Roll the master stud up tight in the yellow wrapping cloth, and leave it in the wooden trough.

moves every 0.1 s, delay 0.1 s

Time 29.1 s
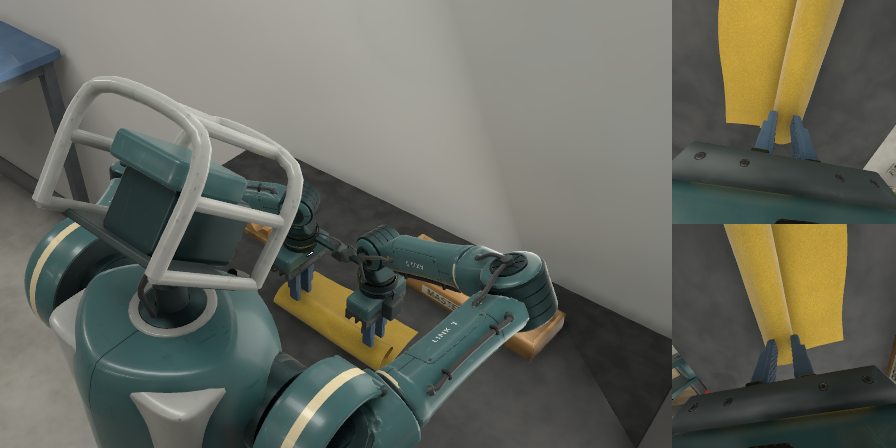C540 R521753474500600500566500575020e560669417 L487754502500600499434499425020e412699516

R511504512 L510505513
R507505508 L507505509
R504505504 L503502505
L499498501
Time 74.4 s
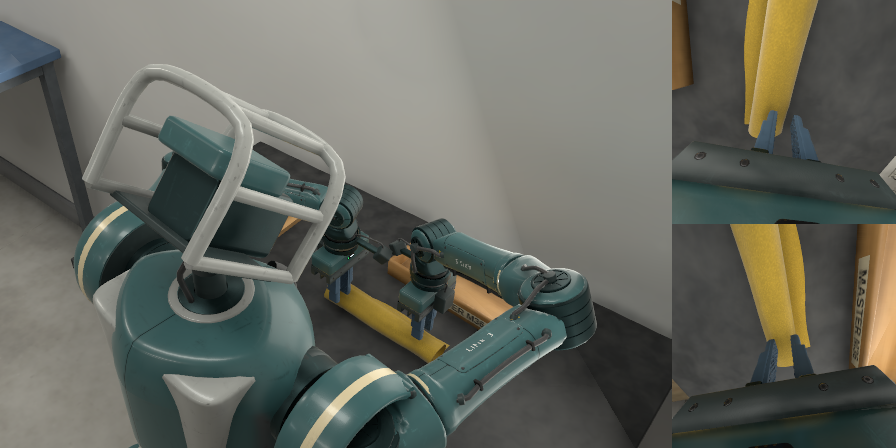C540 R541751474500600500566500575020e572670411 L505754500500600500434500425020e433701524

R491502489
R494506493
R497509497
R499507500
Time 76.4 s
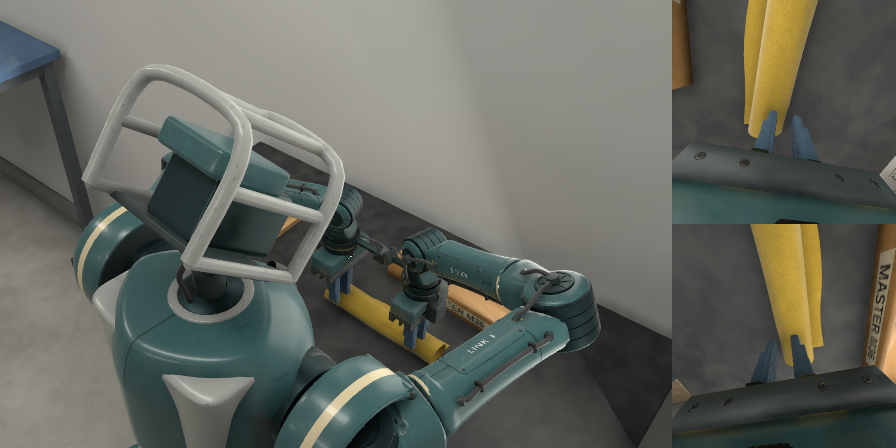C540 R538753471500600501566499575020e572671410 L505754500500600500434500425020e433701524

R505504505499500500500 L505504506
R509505509 L509505511
R512506513 L513506515e508497500
R515506516 L515507517
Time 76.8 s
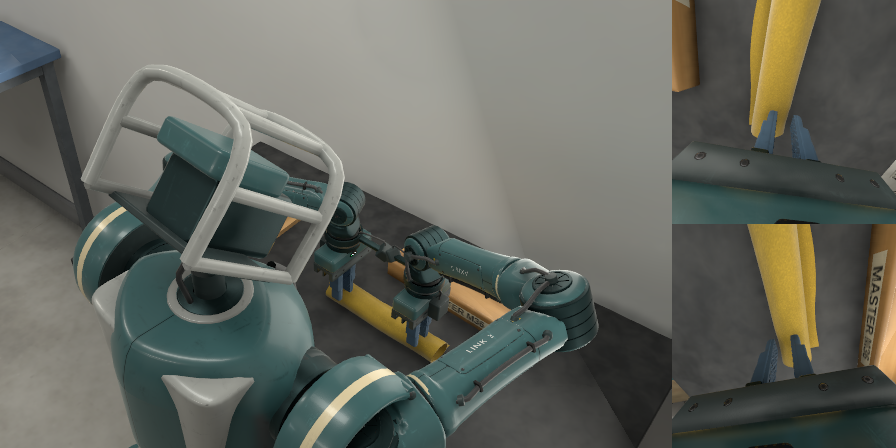C540 R541753474501600501566499575020e572672412 L508753502501600501434501425020e436700524

R516505517 L515507518
R515505517 L514507517
R513504515 L512507516
R511503512 L509506511499500501497
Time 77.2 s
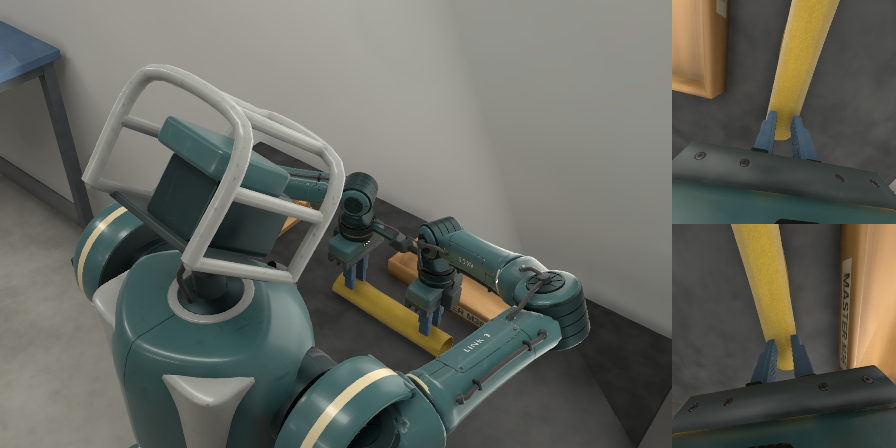C540 R547753481500600500566500575020e570674415 L514754510501600501434501425021e440699524

R507503509 L507503509500500501508
R503500504 L504498505500500500500
R500496501 L501493502
R498494498 L498492498
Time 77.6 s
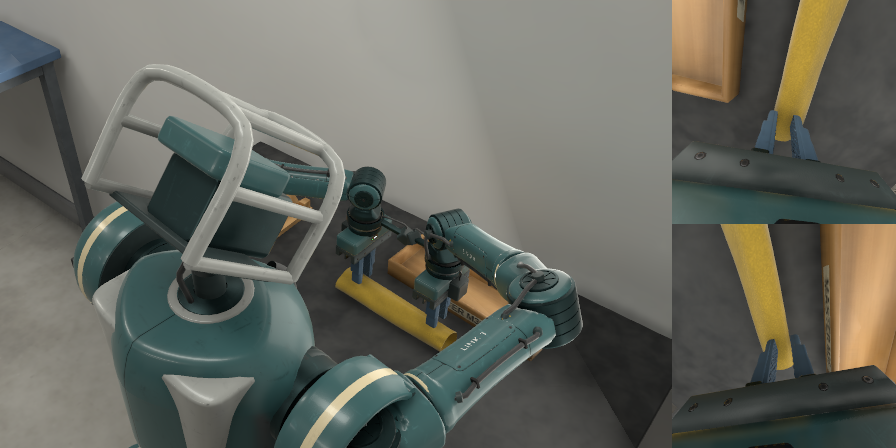C540 R550753484500600499566500575020e569674415 L516753512500600499434499425019e441699524

R495494495 L496494495
R494497493 L494497494
R495500494 L495499494
R497501496 L497500496
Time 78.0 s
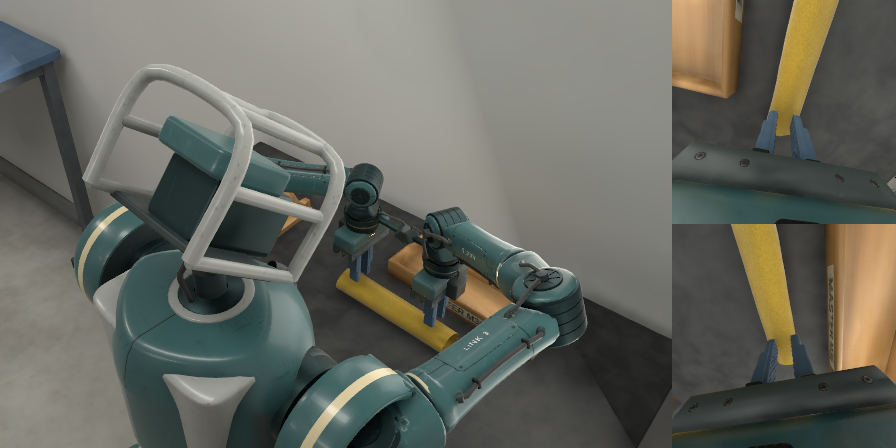C540 R548751482500600500566500575020e570673414 L514751510500600500434500425019e440698524

hold
hold
R500500500
R500500500500500500540 L500501500500500500540
R500499500500500500540 L500500500500500500540
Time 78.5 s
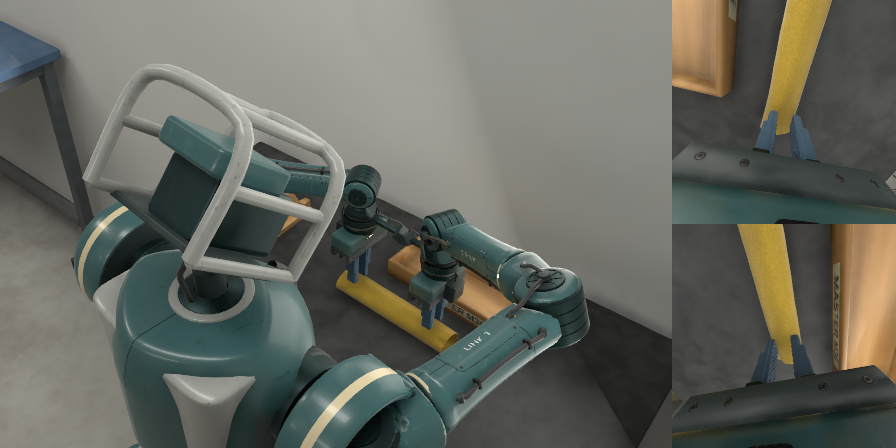C540 R547751481500600500566500575020e570673414 L514751510500600500434500425020e440698524

R500500500500500500540 L500500500500500500540
R500506500500500500533 L500505500
R500513500 L500513501
R500518500e498507504 L500519501
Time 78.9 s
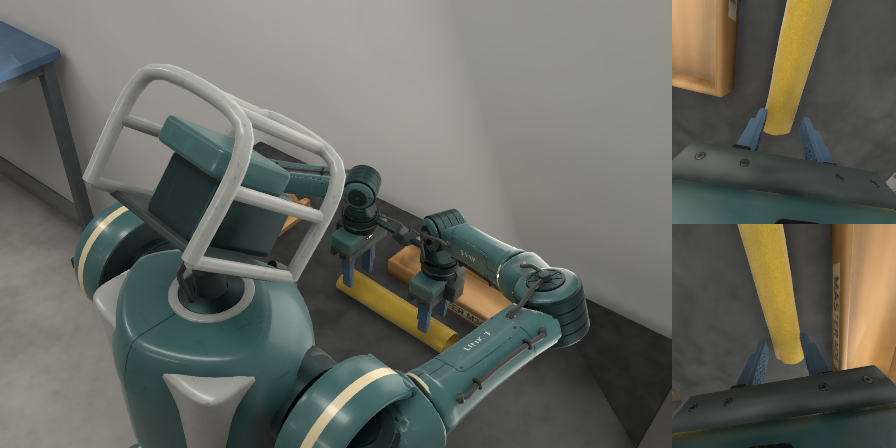C540 R547752481500600500566500575053e570674414 L514752510500600500434500425055e439699524

R500520501e497507505 L501521501
R500518501 L501519501
R500515500 L500516501
R500508500 L500508500
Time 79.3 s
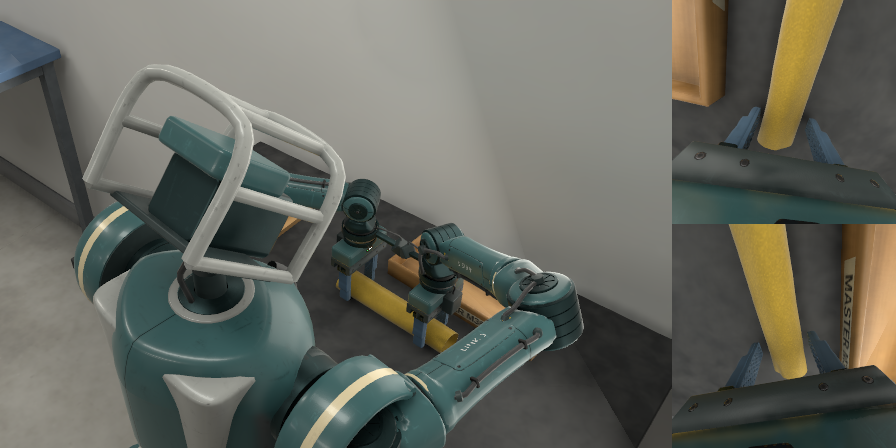C540 R547760481500600500566500575063e569677416 L514760510500600500434500425064e440703523

R500503500
hold
hold
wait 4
R500500500500500500460 L500499500500500500460
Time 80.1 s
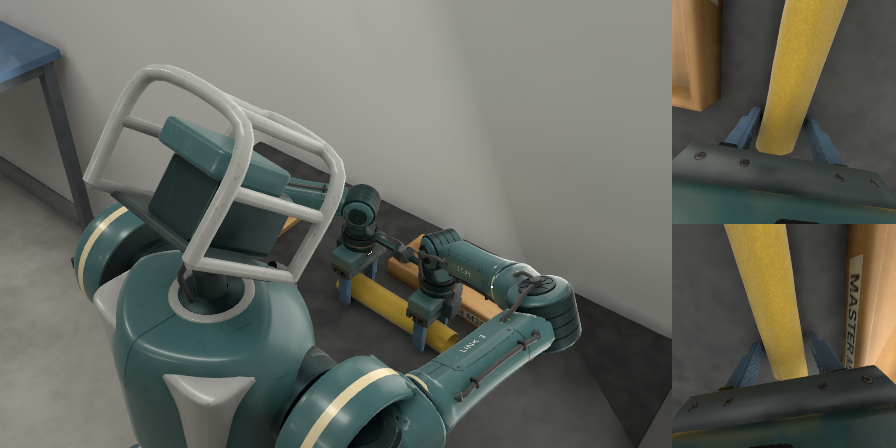C540 R547762481500600500566500575063e569678416 L514762510500600500434500425064e440703523

R500500500500500500460 L500499500500500500460
R500500500500500500460 L500500500500500500460
R500500500500500500460 L500500500500500500460
R500500500500500500490 L500500499500500500490
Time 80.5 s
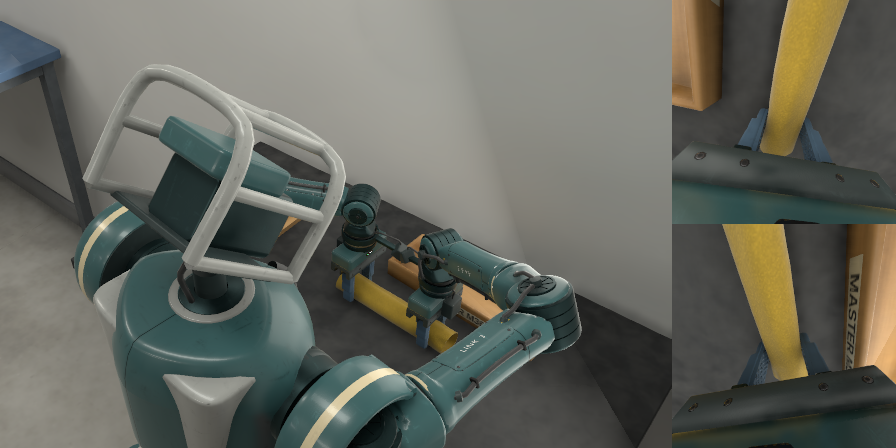C540 R547762481500600500566500575037e569678416 L514761510500600500434500425037e440703523

R500500500500500500490 L500500500500500500490
R500500500500500500490 L500500500500500500490
R500500500500500500490 L500500500500500500490
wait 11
R500494500 L500494500
R500486500 L500486500
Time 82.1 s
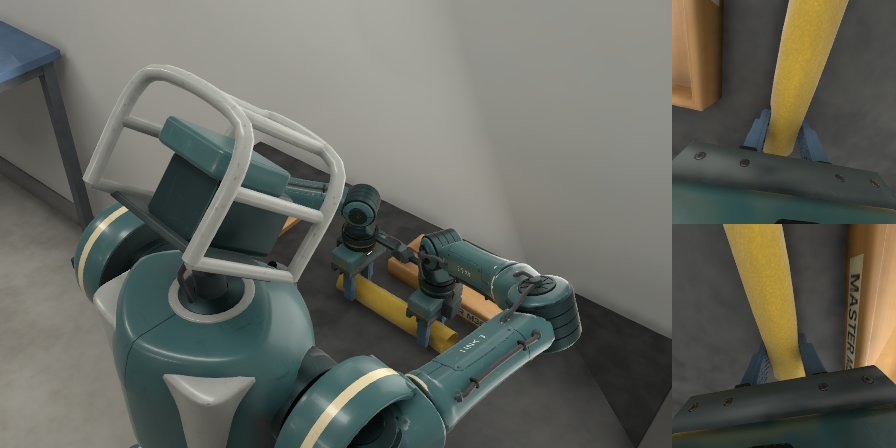C540 R547761481500600500566500575037e569677416 L514761510500600500434500425037e440703523

R501471501 L501471500
R504460501 L504461501e504481504
R517460505501500499500 L517460505501500499500
R531471509 L532471509501501499500
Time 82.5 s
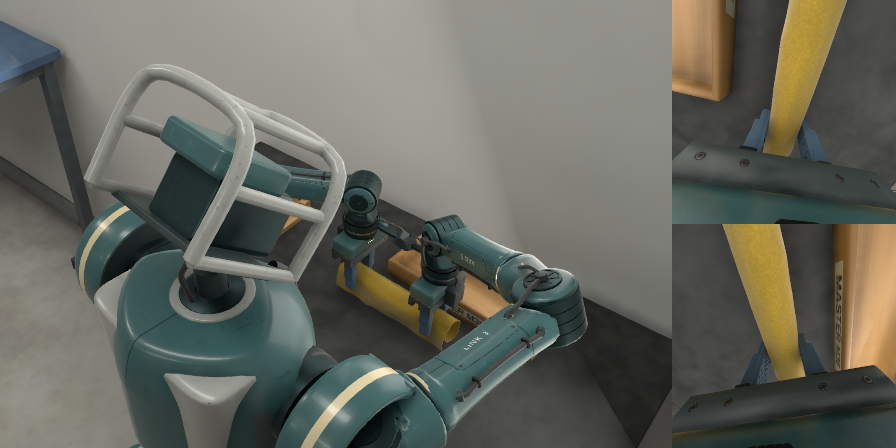C540 R549750482500600500566500575037e570671413 L515750511500600500434500425037e442697524

R544484512501501499500 L544484513502501499500
R549494513502501498500 L551494514502501499500
R551498514502501498500 L552498515502501499500
R551498514502501498500 L552498515502501498500
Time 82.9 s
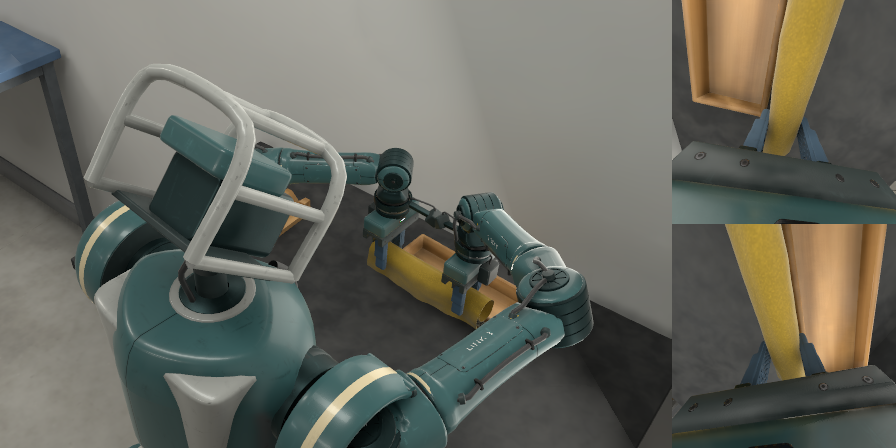C540 R567745487502600502568498574037e571673414 L535745516501600501433502426037e461694518

R547500513 L548499514502501498500
R542500511502501498500 L543500512502502498500
R529503508 L529503509
R516504505 L516504505
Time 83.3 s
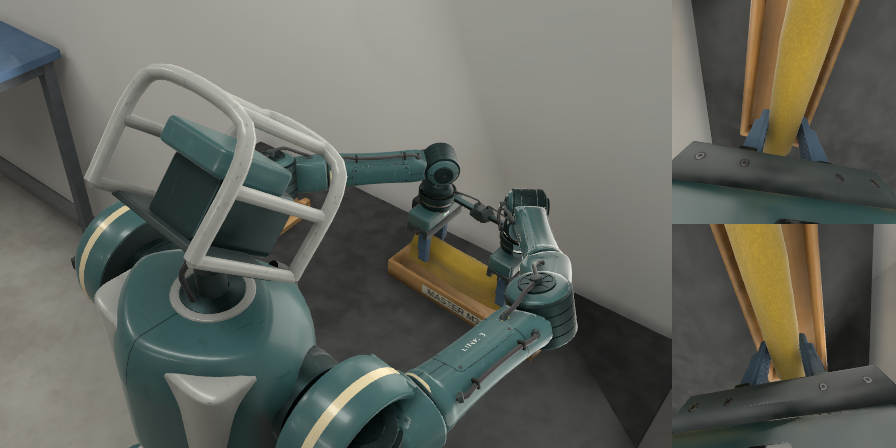C540 R587746492503600504568495573037e567679419 L554746522503600503432504427037e479692506

R505501502 L505502502
R501498500500500499500
hold
hold
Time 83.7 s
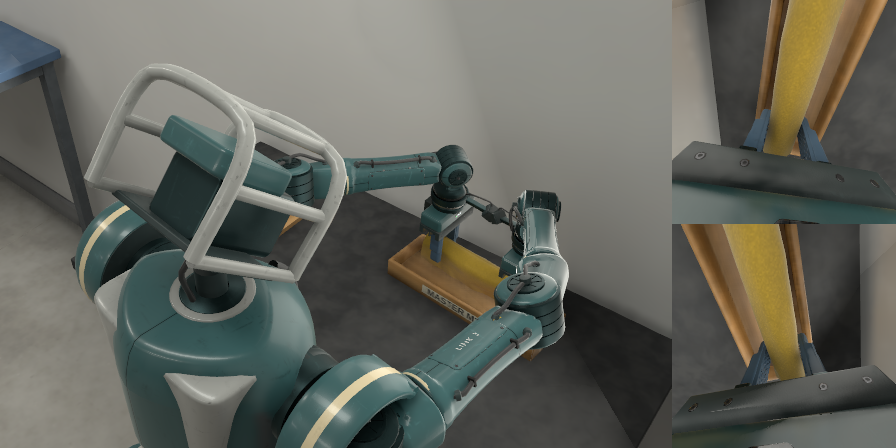C540 R589748493503600504568495573037e566680420 L557748523503600504431505427037e481692505

hold
hold
hold
hold
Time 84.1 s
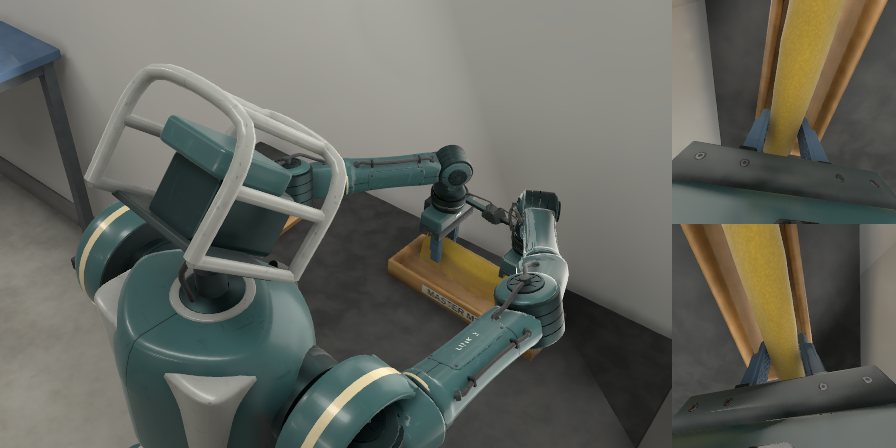C540 R589748493503600504568495573037e566680420 L557748523503600504432505427037e481692505

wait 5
R500502499 L499503500
R499508499 L499509499
R498512498 L498512498
R497510497 L497510497
R495509495 L495509495
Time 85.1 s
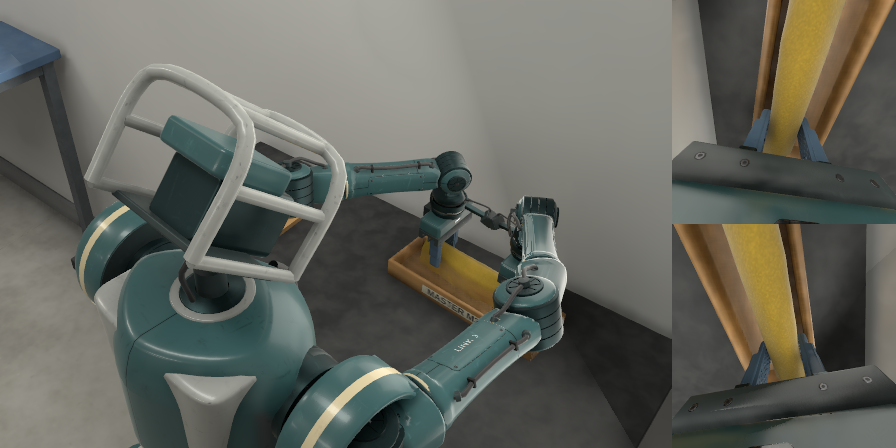C540 R589752493503600504568495573037e566683420 L557752523503600504432505427037e481695505

R495508494 L495508495
R495508494 L495508495e494504504
R496507496 L495508496e494502504
R497506497 L497507498
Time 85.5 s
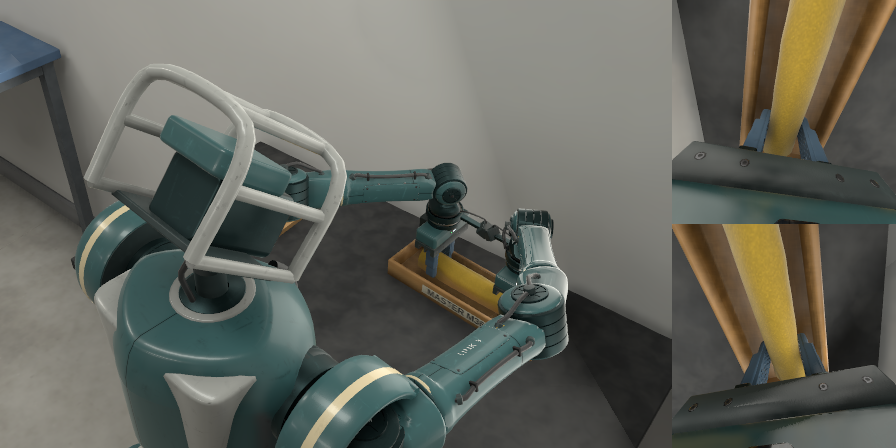C540 R587757491504600504568495573037e568684418 L555757521503600504431505427037e478697506

R499505499 L499505499
R500502499 L500501500
hold
hold
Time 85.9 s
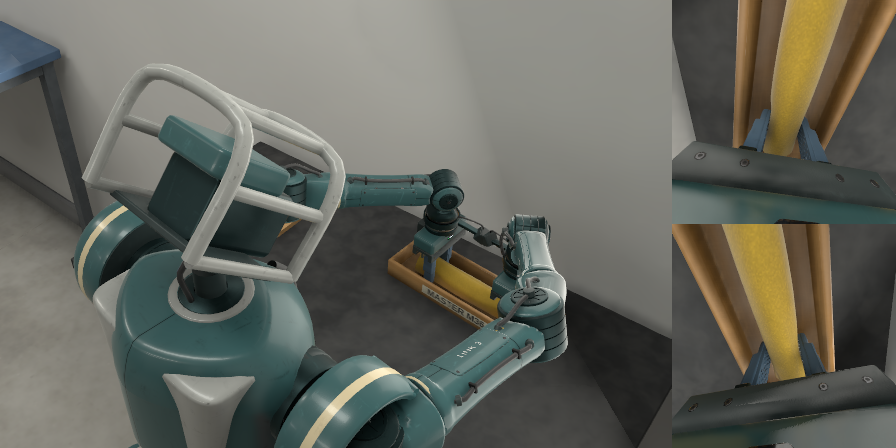C540 R587759491504600504569494573037e568685418 L554759521504600504432505427037e478698506

R500504499500500500513 L499503500500500500513
hold
R500502500 L500501500
R499498500 L500497500
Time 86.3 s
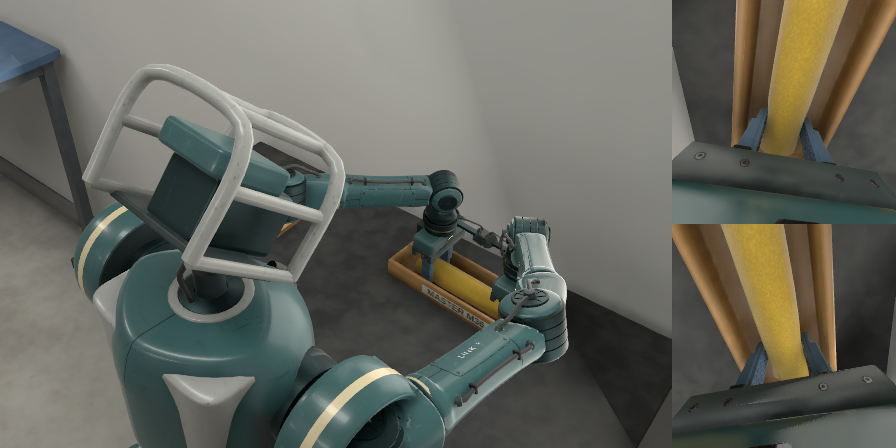C540 R587759490504600504569494573050e568685418 L554760521504600504432505427050e478698506

R499494500 L500493499
R499488499 L500488499
R499478499 L500478499
R498469498 L498469499
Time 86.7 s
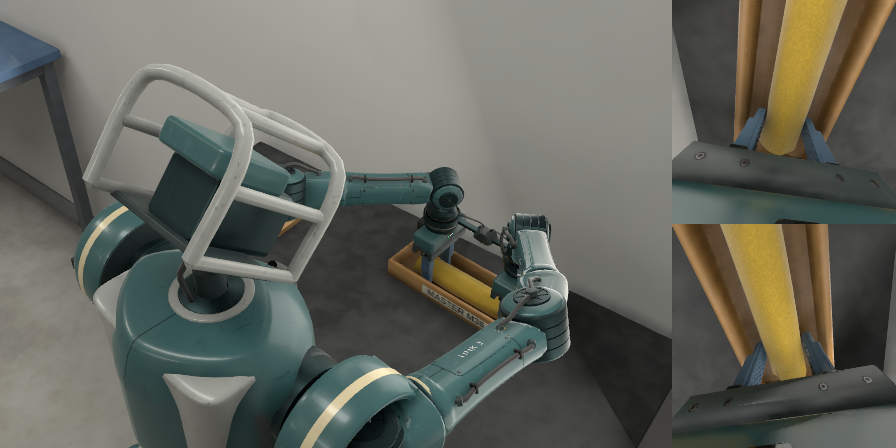C540 R587757490504600504569494573050e568684417 L554757520504600504431505427050e478697506

R496463494 L494464496
R494463488 L489463493
R488466479e513471477 L480466487
R484470471499500501500 L472469483e474489520
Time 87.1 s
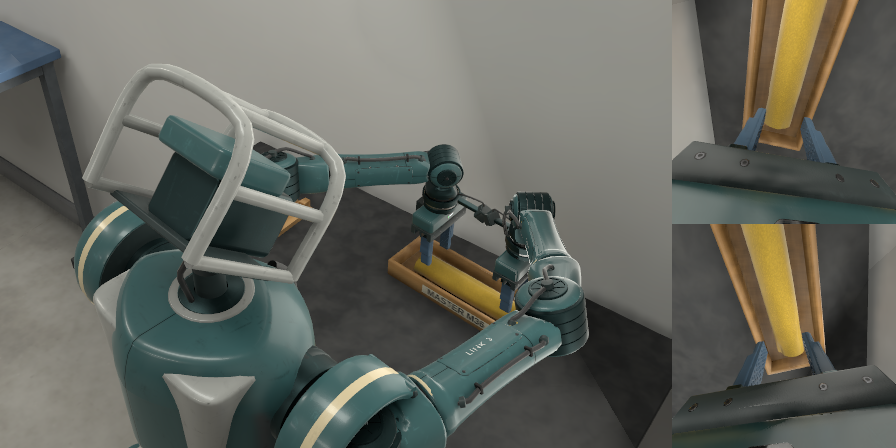C540 R584741487504600505568494573050e573671409 L551741518504600504431506427050e472691513

R483474469 L470474481e473491518
R485478473 L474479483e479493513
R489485481 L481486488
R493491489 L489492494
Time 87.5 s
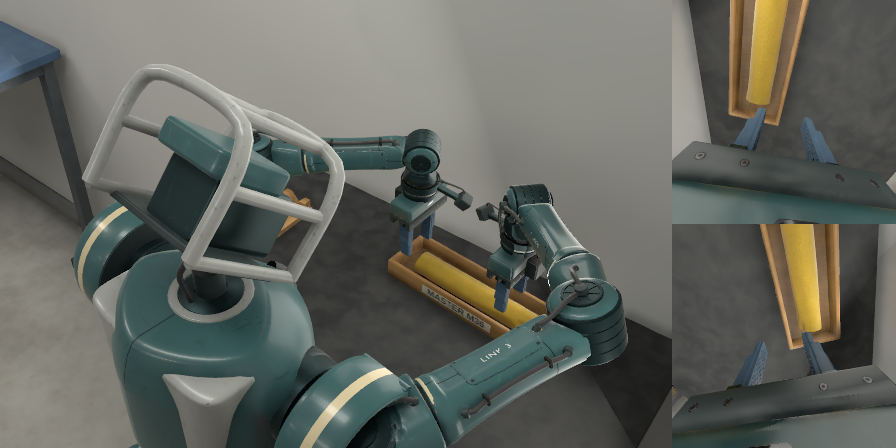C540 R578730474504600504568494573050e578663398 L539730511504600504431506428050e462687519

R497497495 L495497497
hold
hold
R500500500 L500500500
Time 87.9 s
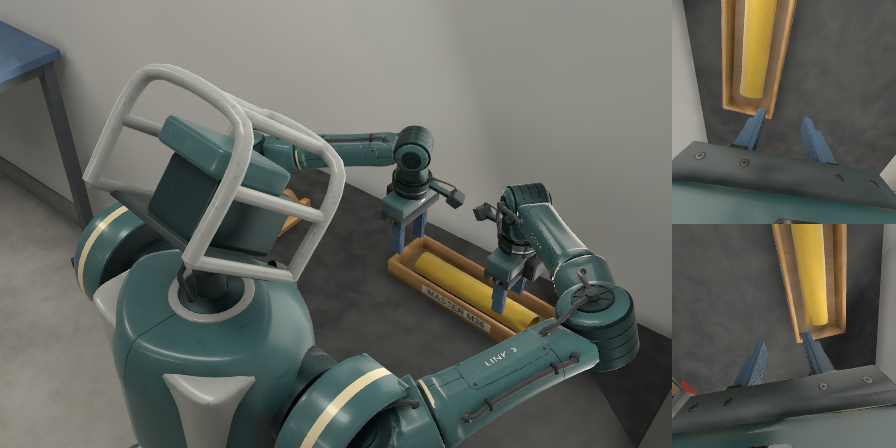C540 R577729472504600504569495573050e578662396 L537729509504600504431505427050e462687519

hold
hold
hold
hold
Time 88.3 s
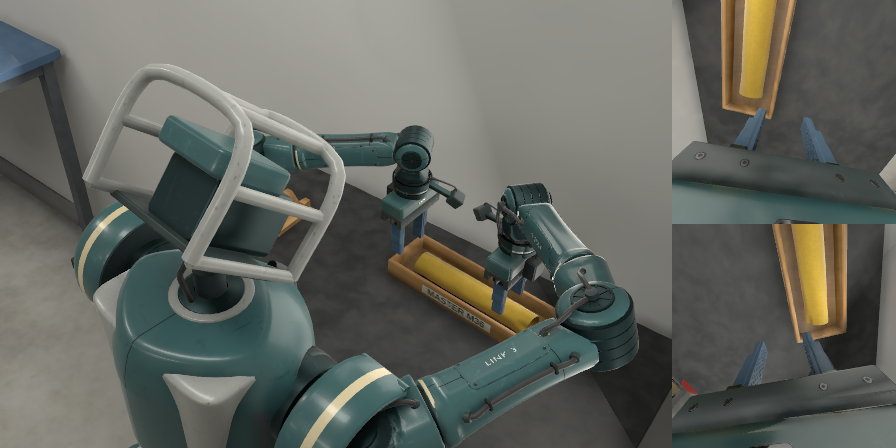C540 R577729472503600504569495573050e578662397 L537729509503600504431505427050e462687519

hold
hold
hold
hold
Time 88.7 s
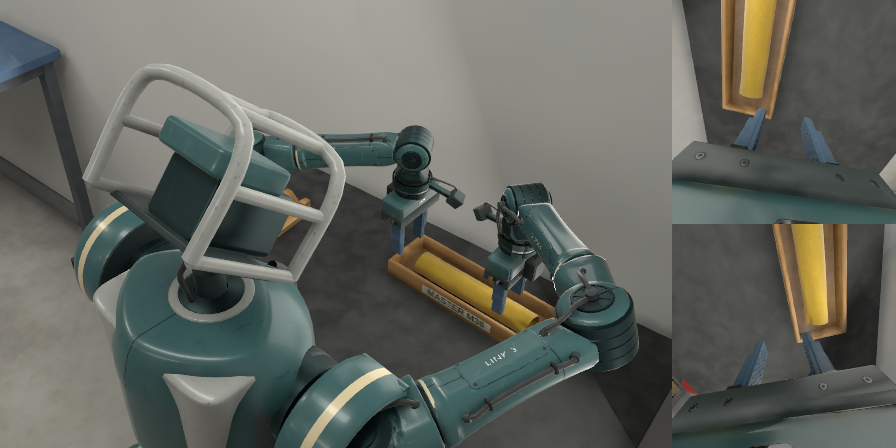C540 R577729472503600504568495573050e578662397 L537729509503600504431505427050e462687519

done
